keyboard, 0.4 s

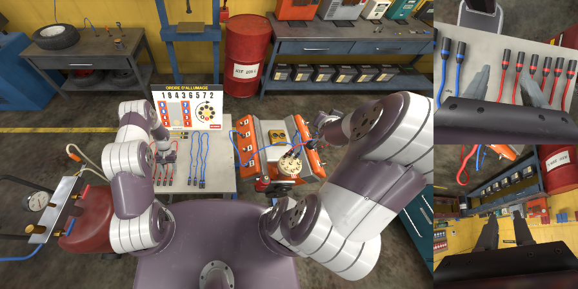R 428 478 431, 46 51 73, -85 0 53, 30. L -258 822 355, 1 91 -42, -100 1 0, 56. Base. Head 0 57. Camera 1751, 0 84 54, 100 0 0

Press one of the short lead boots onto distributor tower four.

L> a1 f5 s4
